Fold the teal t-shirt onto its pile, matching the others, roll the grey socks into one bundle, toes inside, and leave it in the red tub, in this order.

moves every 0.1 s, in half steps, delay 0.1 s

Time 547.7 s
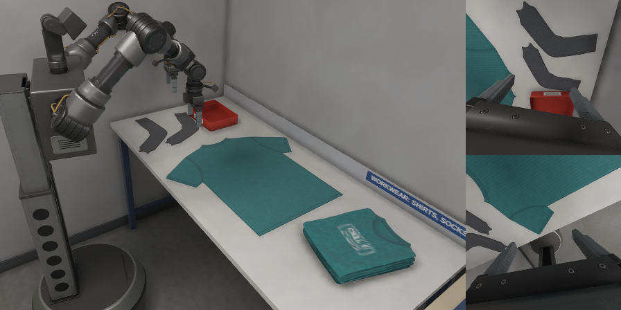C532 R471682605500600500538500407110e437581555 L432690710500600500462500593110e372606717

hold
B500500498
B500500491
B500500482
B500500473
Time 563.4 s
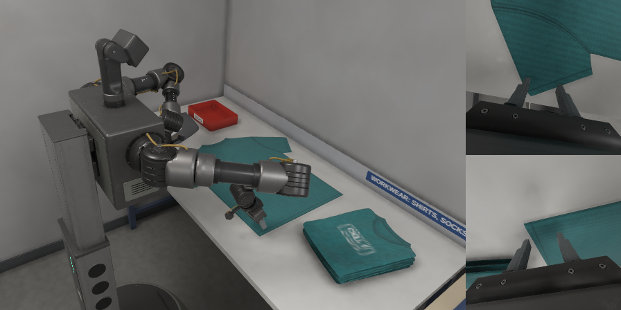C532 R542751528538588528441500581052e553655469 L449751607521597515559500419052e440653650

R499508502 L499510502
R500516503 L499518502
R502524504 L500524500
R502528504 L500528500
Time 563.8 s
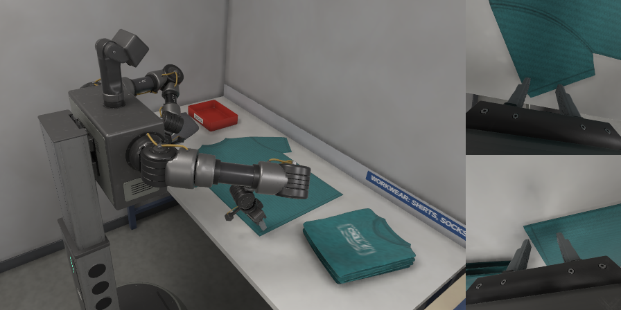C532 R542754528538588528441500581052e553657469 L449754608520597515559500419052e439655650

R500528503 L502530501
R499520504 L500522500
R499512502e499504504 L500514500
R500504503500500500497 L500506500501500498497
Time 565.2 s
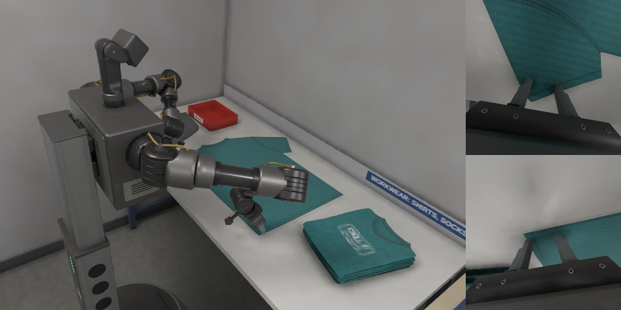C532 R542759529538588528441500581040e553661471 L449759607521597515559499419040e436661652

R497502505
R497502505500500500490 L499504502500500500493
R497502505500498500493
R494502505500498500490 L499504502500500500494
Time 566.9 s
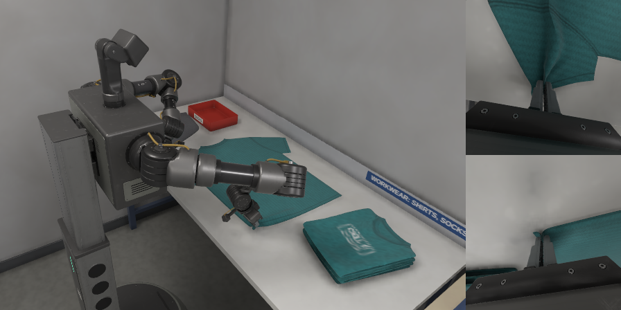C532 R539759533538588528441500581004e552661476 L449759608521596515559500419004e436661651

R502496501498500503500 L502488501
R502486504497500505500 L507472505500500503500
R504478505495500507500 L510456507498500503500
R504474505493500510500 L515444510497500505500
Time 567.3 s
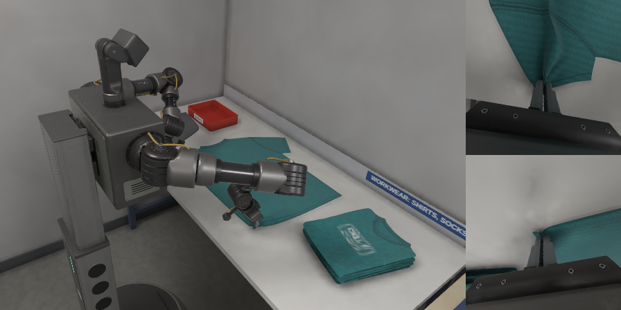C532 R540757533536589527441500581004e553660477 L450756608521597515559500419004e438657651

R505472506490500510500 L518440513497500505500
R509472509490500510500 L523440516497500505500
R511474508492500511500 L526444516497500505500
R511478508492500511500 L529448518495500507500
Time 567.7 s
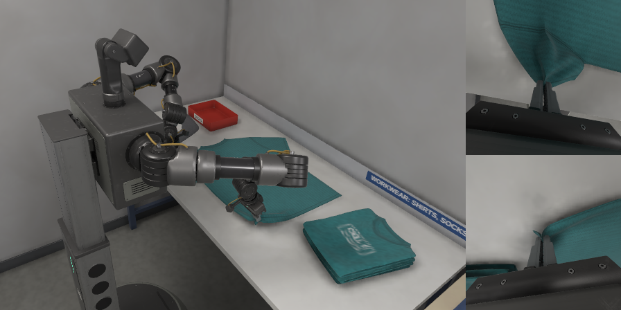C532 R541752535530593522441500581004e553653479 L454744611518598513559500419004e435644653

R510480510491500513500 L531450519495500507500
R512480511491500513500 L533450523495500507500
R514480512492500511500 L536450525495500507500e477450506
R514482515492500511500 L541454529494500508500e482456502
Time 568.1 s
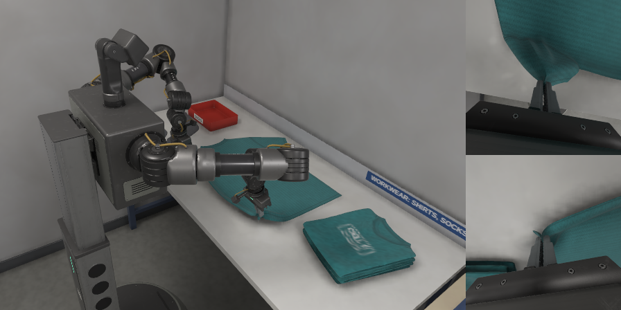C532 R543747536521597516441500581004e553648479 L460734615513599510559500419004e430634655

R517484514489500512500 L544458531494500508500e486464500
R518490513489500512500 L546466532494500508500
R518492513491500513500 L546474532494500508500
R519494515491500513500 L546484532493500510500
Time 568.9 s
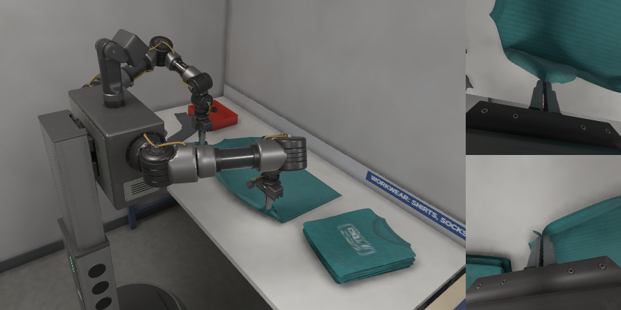C532 R550743542503600503441500581004e552644488 L479722628500600500559500419004e430626653

R521500515488500514500 L548500536492500511500
R523500516490500515500 L551500536492500511500
R523500516490500515500 L551500538492500511500
R521500515489500512500 L548500536492500511500
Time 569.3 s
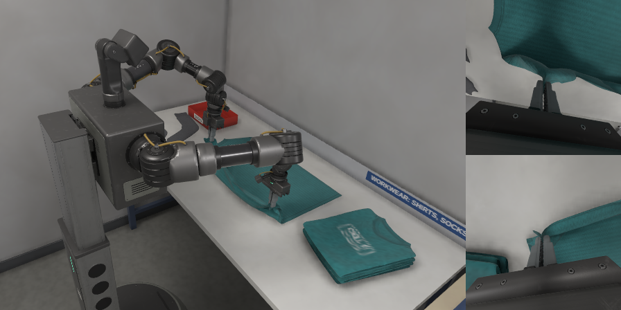C532 R555743546492600495441500581004e550645496 L489722635491599494559500419004e439628648

R519500515490500510500 L540500530493500510500
R512500511494500508500 L529498521495500507500
R507498507497500505500 L520498514498500503500
hold
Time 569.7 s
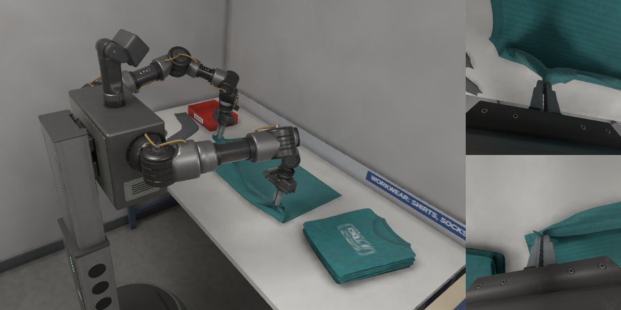C532 R559743549484598489441500581004e546647507 L498722642484598488559500419004e451631638

L502500501
hold
R500500500
hold
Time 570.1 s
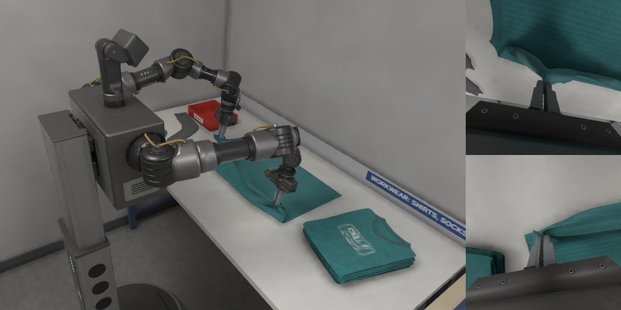C532 R559743549483598488441500581004e545647508 L499722642484598488559500419004e453632636

hold
hold
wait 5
R498500499 L498498499
R497500498 L497498498 B502500500
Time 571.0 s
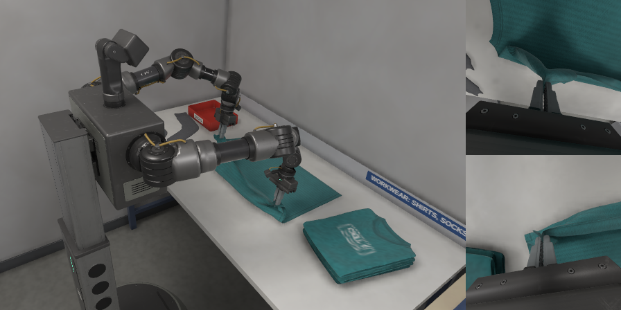C532 R559743549483598488441500581004e546647508 L499722643484598488559500419004e453632636

R495500497 L495500497 B503500501
R493500495 L493502495 B504500501
R492500494 L492500494 B504500500
R491498491 L490498493 B505500500
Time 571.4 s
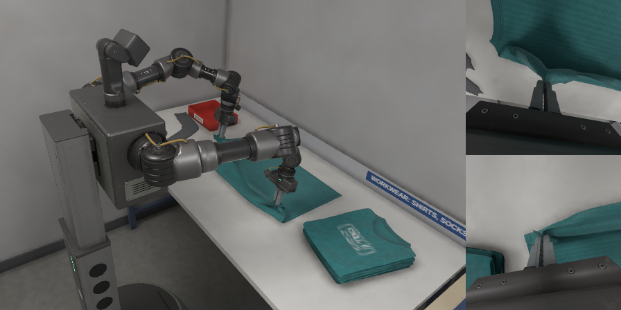C532 R559743549483598488441500581004e547647508 L498722643484598488559500419004e452632638

R490500490 L489498492 B506500500
R487500491 L487500491 B507500500
R484500491 L487500491499500502500 B508500500
R485500490499500502500e505490489 L486500488 B510500500
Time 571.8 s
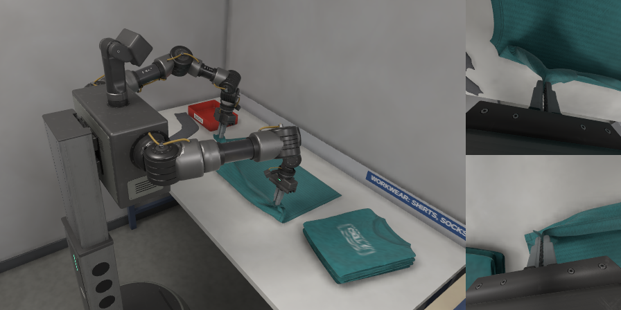C532 R559743549484598488441500581004e550646507 L498722642484598488559500419004e452631642

R485500487 L484500489e485486511 B510500500
R483500486 L482500487e484486513 B511500500
R479498485 L479498485 B511500500
R477500484 L478500482 B512500500
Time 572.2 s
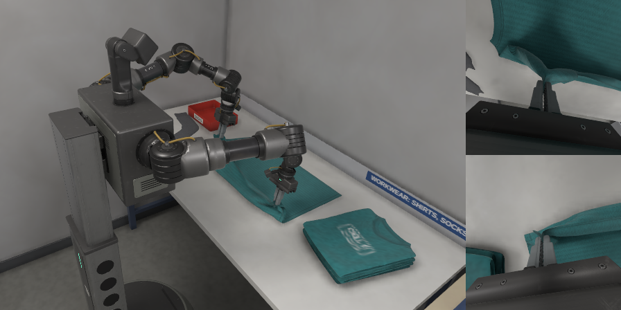C532 R559743549483598488441500581004e555645507 L498722643483598488559500419004e453629646

R479498485 L477498484 B513500500
R477500484 L477500484 B514500500
R477500481 L477502484 B514500500
R475500480 L477500481 B514500500
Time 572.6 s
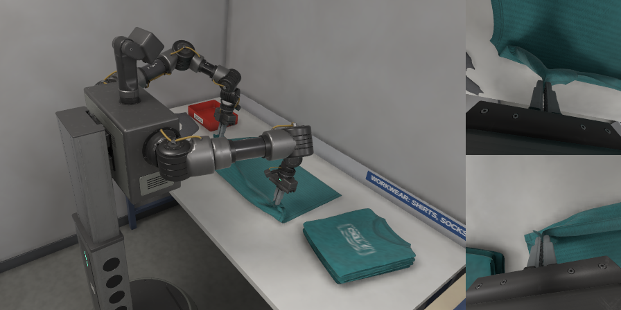C532 R559743549483598488441500581004e560644505 L498722643483598488559500419004e453628653

R475498480 L473498479 B515500500
R472500481 L471498479 B516500500
R472500481 L472500481 B516500500
R472502481 L474500482 B516500500
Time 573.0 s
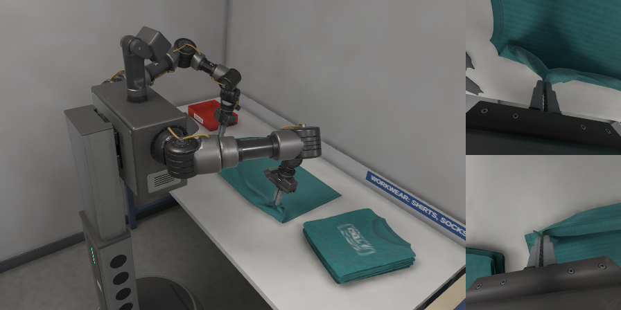C532 R559743549483598488441500581004e567644505 L498722642483598488559500419004e454628660

R471500479 L473500479 B517500500
R472498478 L472498478 B517500501
R472498478 L472500478 B517500501
R471500479 L469500478 B517500500
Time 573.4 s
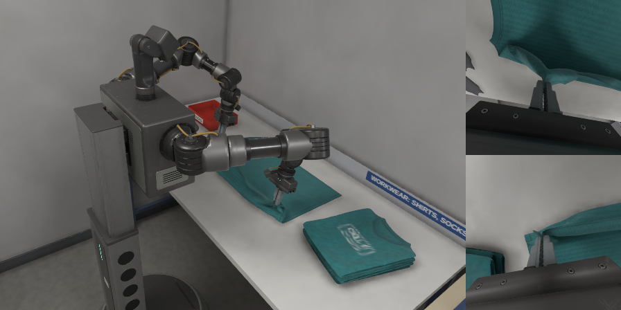C532 R559743549483598488441500581004e574645505 L498722642483598488559500419004e456628667

R469500478 L469500478 B517500500
R471500479 L471500479 B517500500
R472500478 L471498479 B517500500
R470500477 L469498478 B518500500
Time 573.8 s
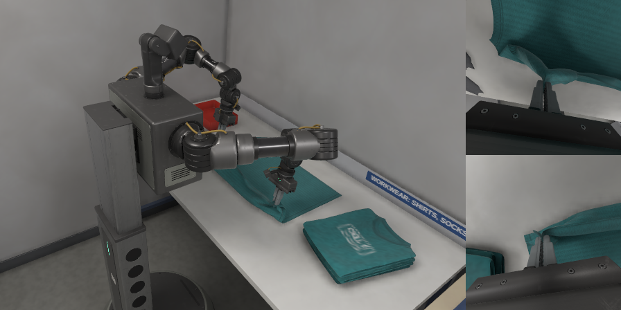C532 R559743549483598488441500581004e580645506 L498722642483598488559500419004e459628674

R472500478 L472500478 B517500500
R471500479 L472500478 B517500500
R471500479 L472500478 B517500500
R471500479 L471500479 B516500500
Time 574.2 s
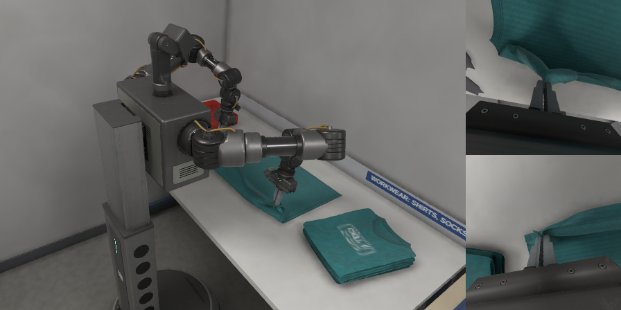C532 R559743549483598488441500581004e587646507 L498722642483598488559500419004e462628680

R473500479 L472500481 B516500500
R473500479 L472498481e494496501 B516500500
R474498482 L474498482e494494501 B515500501
R475500483 L474500482e494496501 B514500501
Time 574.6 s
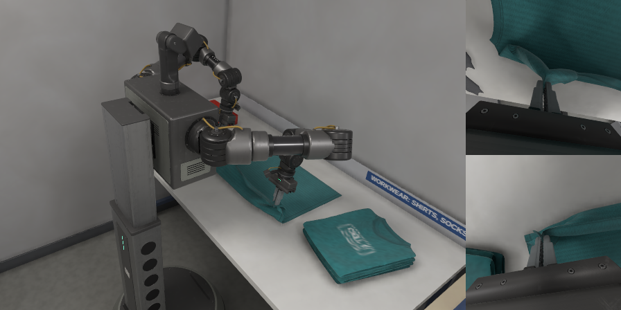C532 R559743549483598488441500581004e593647509 L498722642483598488559500419004e466628685

R475500483 L475500483 B514500500
R477498481 L477500481 B514500500
R480498483 L478500482 B513500500
R480500486 L479500485 B512500500
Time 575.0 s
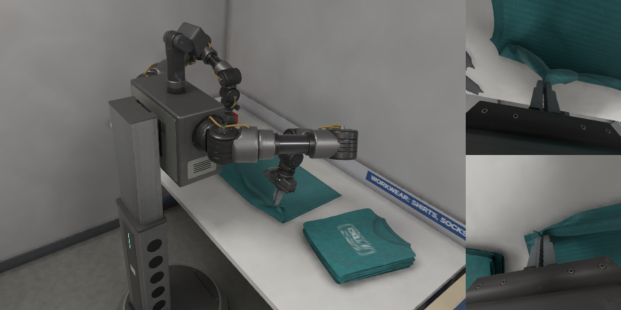C532 R559743549483598488441500581004e598648511 L497722642483598488559500419004e469628689

R479500485 L480498486 B511500500
R480500486e500500500 L482498487 B510500500
R482500487e500496503 L482500487 B510500500
R484500489 L484500489 B509500500
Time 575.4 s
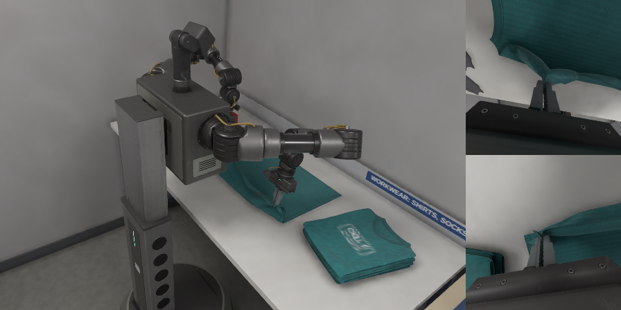C532 R558743549483598488441500581004e602648514 L497722642483598487559500419004e473628693

R486500488 L487500491 B508500500
R488500489 L488500489 B508500500
R489500492 L490500490 B507500500
R490500493 L490500493 B505500500
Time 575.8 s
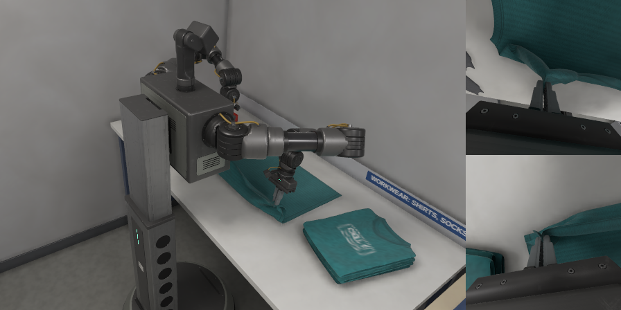C532 R559743549483598488441500581004e605648516 L497722642483598487559500419004e476628695

R492500494 L492498494 B504500500
R493498495 L492498494 B504500500
R495498497
R497500498 L498500499 B501500500
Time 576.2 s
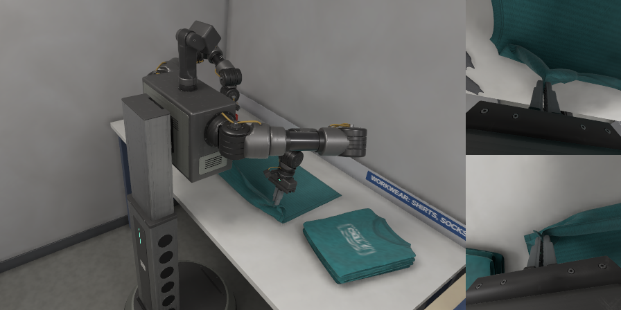C532 R558743549483598487441500581004e607649517 L497722642483598487559500419004e477628696

L498500499
hold
hold
hold
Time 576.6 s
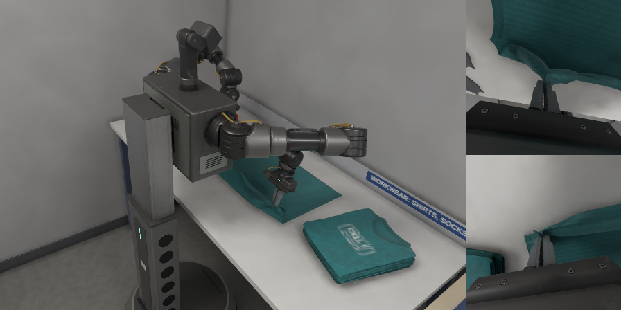C532 R558743549483598487441500581004e607649517 L497722642483598487559500419004e478628697

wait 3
R502500501499500502500 L505502503
R505502503498500503500 L510504507499500502500
R511504505495500507500 L520510514497500505500
R516506509493500510500 L529516521495500507500
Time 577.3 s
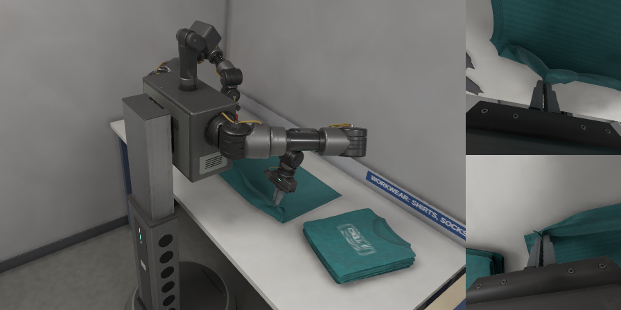C532 R559743549482597487441500581004e607649517 L498722643483598487559500419004e478629697

R519506511492500511500 L538524526494500508500
R521508512491500513500 L541526529494500508500
R521510512489500512500 L541530529494500508500
R519512511489500512500 L539532528494500508500
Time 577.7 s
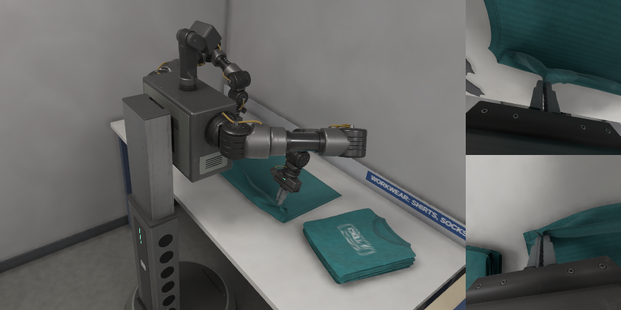C532 R562745551474595481441500581004e607650518 L505727648477596483559500419004e480633696

R516512511491500513500 L538534526494500508500
R515512510491500513500 L536534525494500508500
R514512508491500513500 L533536523494500508500
R514514508491500513500 L531538522494500508500
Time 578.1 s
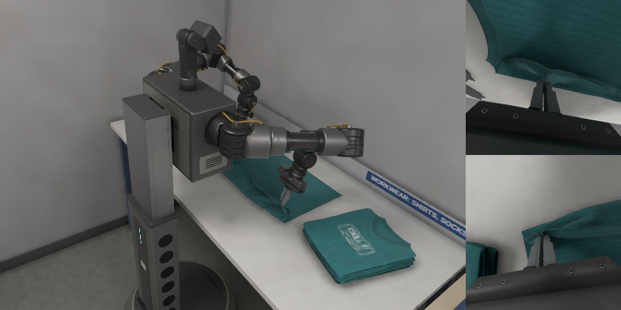C532 R566747554465590475441500581004e606652522 L513734653471593478559500419004e486638693

R513514509491500513500 L528542522494500508500
R511516508489500512500 L528544522495500507500
R510518507489500512500 L525548520495500507500
R510518507491500513500 L526548518495500507500
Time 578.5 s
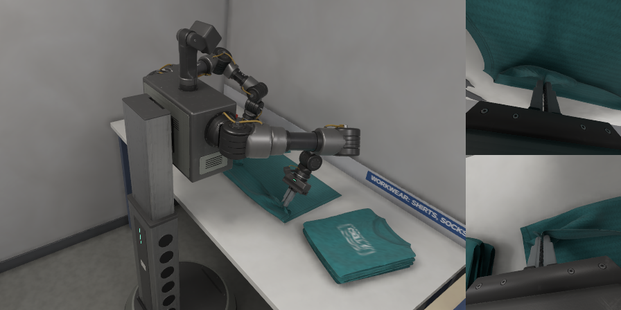C532 R569750555457584468441500581004e605655528 L520742658465590474559500419004e494645689

R508516506492500511500 L521546515495500507500
R505514503493500510500 L518542513497500505500
R503510502495500507500 L511530508498500503500
R502506501497500505500 L507518505
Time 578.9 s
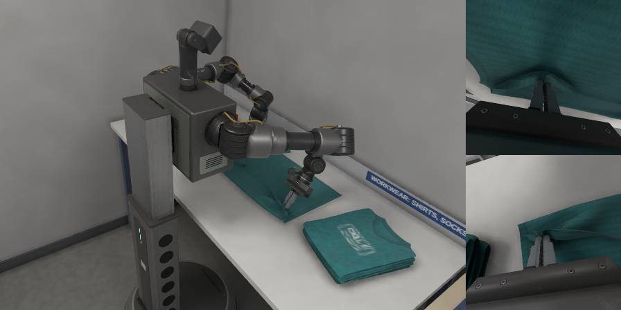C532 R571754556450578464441500581004e603659534 L524752661460587471559500419004e501653682

L503508502
hold
hold
hold
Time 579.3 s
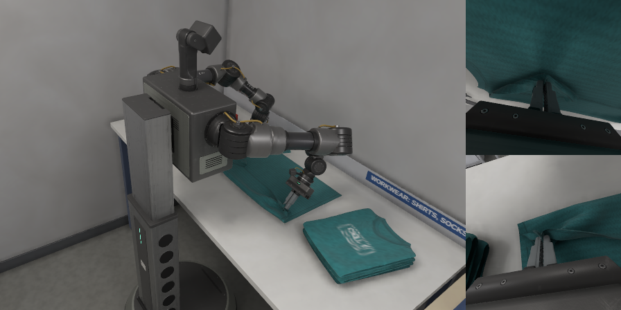C532 R571755557448577462441500581004e603660536 L525755662460587471559500419004e503656680

hold
hold
R500500500
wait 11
R497500498 L495500497
R492500494 L489500492
R487500491 L484500489
R486500488500500500510 L482500487499500502510
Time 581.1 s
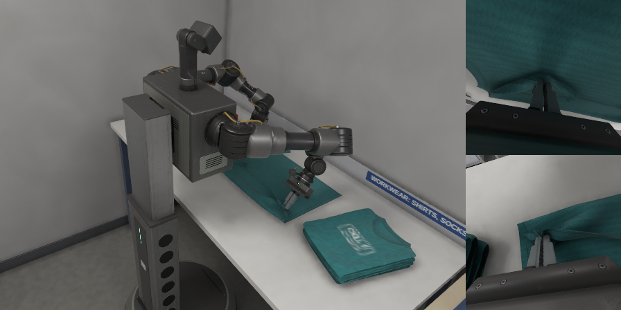C532 R570755556448577462441500581004e603660536 L524755661460587471559500419004e502656681

R492500490500500500509 L487500491499500502508
R499500494500500500520 L495500497500500500514
R503498495
R505498493500500500521 L500498500500500500521
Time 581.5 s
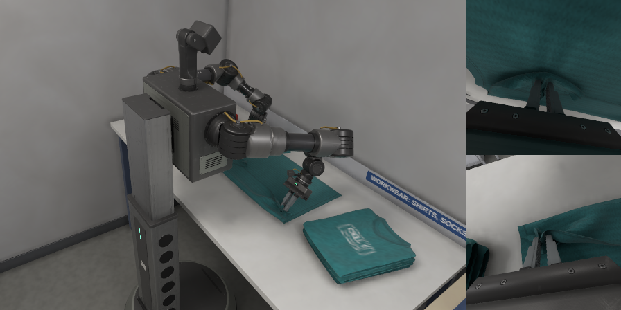C532 R569755554448577462441500581013e603660534 L522755659460587470559500419012e500656682

R505496493 L500496500
R505492496501500498509 L502492501501500498511
R513482502503500495500 L508482506502500497500
R519472508506500492506 L514472512503500495506e499466502
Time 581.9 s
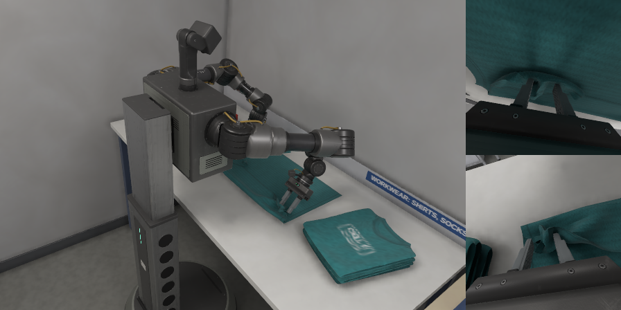C532 R570754553448577463441500581042e604659532 L522754660460587471559500419042e500655683

R524466512507500490500 L519466515506500492500e497462505
R522466513508500489500 L520466514506500492500e494468505
R519474511507500490500 L515474510505500493500
R511484505 L508484506
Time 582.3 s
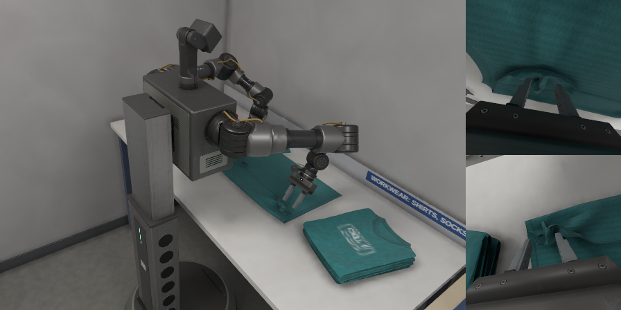C532 R574747556454582467441500581048e605653529 L526747662464590474559500419048e499648684

R507490505501500498500 L507490505501500498500
R502498501501500498503 L502498501500500500503
L500500500
hold
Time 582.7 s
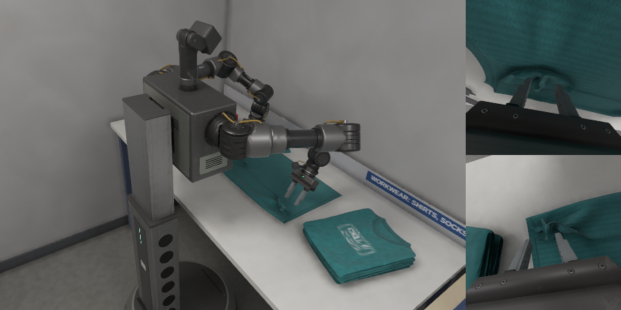C532 R576745556456584468441500581048e605651528 L527745663466590475559500419050e499646684

hold
hold
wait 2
R497498500498502499500 L498498499503498500500
R497494500498506496496 L497496498504492501496
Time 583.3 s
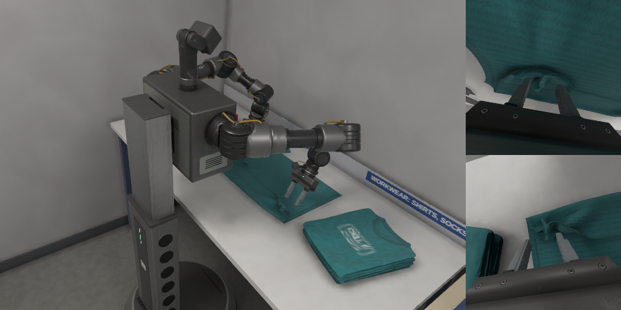C532 R576745556456584468441500581051e605651528 L527745663466590475559500419051e499646684

R496490499496512492500 L495490497507486500500
R492486497494520488493 L491486496510480500493
R491484496493526485500e505486479 L487482494513474502500
R489482495493528483497e504478481 L486482492515470503497
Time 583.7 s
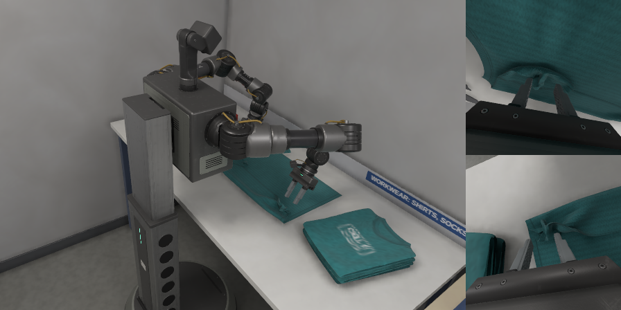C532 R575744556458585469448505585044e606650526 L526744663468592476566504425044e497645686

R488482496493530483500e504474483 L486482492516468501500
R488484496493530483497e501482484 L486482492514468500497
R488484496493530483500e503490482 L486484492513468502500
R488486496493530485497 L486486492513470502497
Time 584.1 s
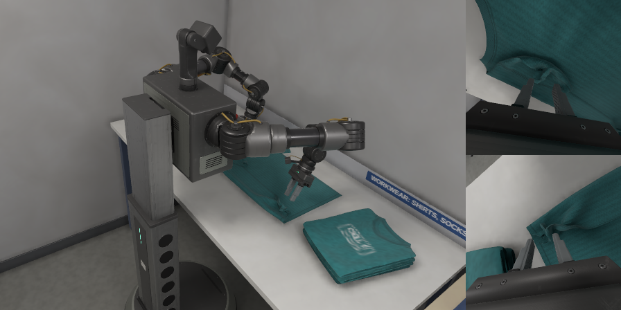C532 R573740555463589473469515594038e606646522 L523740661472594480581512443038e492643690

R490488498493530485500 L487488491512470501500
R491490496494528484497 L485490490512470501497
R490492498496528485500 L482492490512470501500
R488492496496530485497 L482494490511470498497e482488512
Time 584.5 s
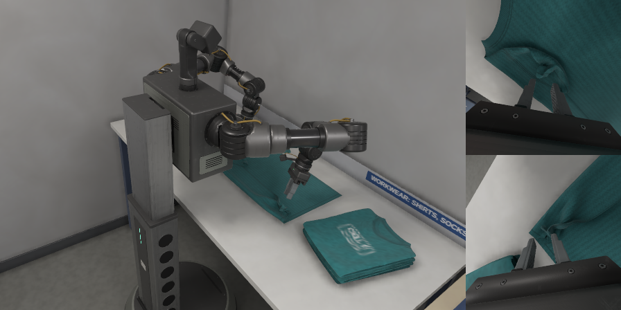C532 R570738555468592476492522597032e607645519 L520737659475595482592517464032e487643693

R488496496498530486500 L482496490511468498500
R488498496498528486500 L484498489508470499500
R489502495496528488500 L482502490508470499500
R488500496496530488496 L484500491508470499495
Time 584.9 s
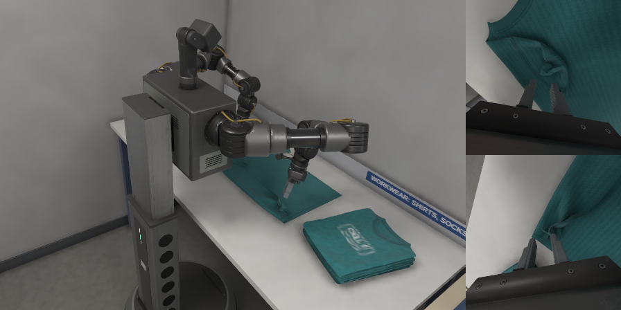C532 R568737554473594481515524596029e607644517 L517737657480597485597518486029e484642695

R488500496499530487500 L482500490508468499500
R488500496499530487497 L481500489508468499500
R489500495498530489500 L481500489510468497500
R488500496498532489500 L482500487510468497496
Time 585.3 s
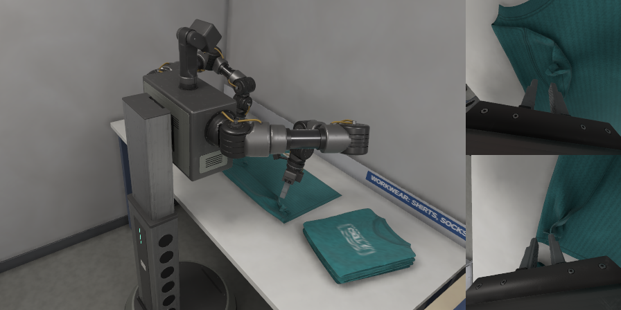C532 R566737553478596484537523590022e607645515 L513737655484598487598517510024e480643697

R490502498498534489500 L479502488508468499500
R490502498498532489496 L479502488508468499500
R488502496498532489500e499496504 L479502488508466499500e498496503
R488502496500534490500e498496506 L480502486508466499496e499496502
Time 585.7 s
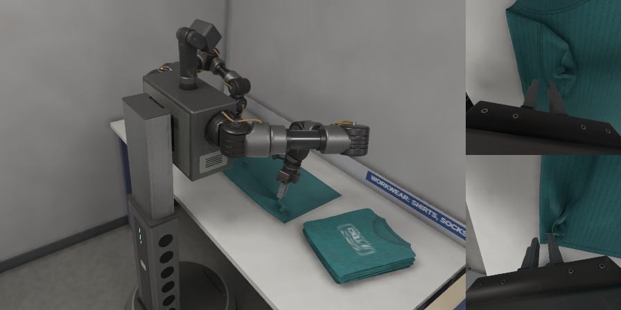C532 R563737552483598488559520578018e607646516 L509737653489599490593514534020e478644699

R491502496500532490500 L482502487508470499500
R492502497501526491500 L485502490507474497500
R495504497502518494500 L489504492504480498500
R497502498500512497497 L492502497503488500500
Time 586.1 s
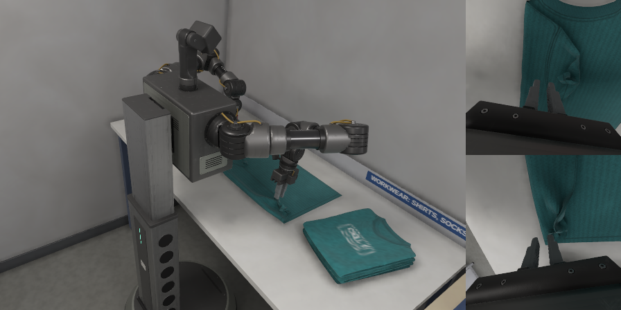C532 R561737552488599491576515563018e607645517 L505738650492600494584510554016e478644699

hold
R498500499 L498500499
hold
hold
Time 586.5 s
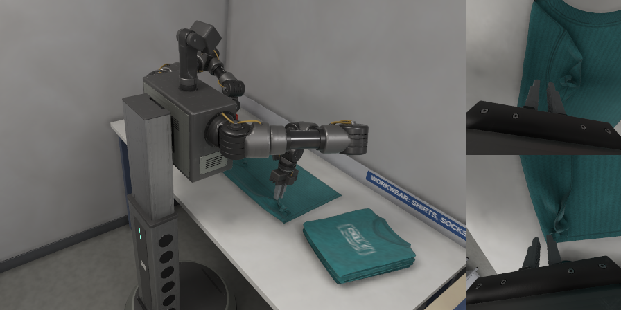C532 R561738552488599492580514559015e607646517 L504738650493600495580509559016e478645699

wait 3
R499500502502504497500 L500500500501500498500
R497500500502510494500 L501500498502500497497
R496502502504516491500e500490514 L501502498505500493500
R496504502505522489497e495478528 L501504498506500492500
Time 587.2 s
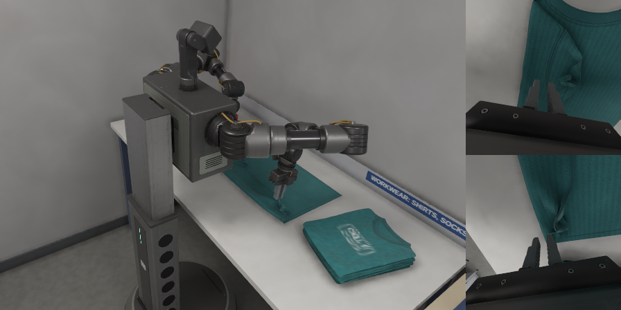C532 R560738552490599493582512556015e607646518 L504738650494600496581507559013e478645699

R496506502506528485500 L501506498508500489500
R495510504507532483500 L501510498508500489497
R493516503506530485500e492504550 L501516498508500489500e512508494
R493518503505526486500e479462583 L501518498507498490500e515504496
